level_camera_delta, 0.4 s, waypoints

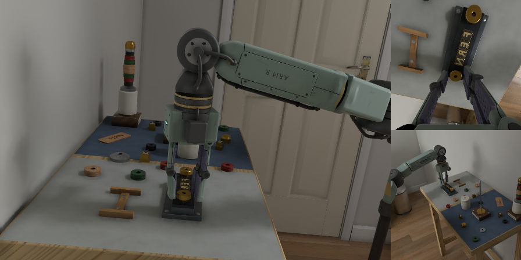R 9 304 654, 0 100 0, 97 0 24, 34. Base. Camera 1219, 3 28 96, 100 -9 0

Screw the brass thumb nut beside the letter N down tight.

R500500500500395500500 B500500500
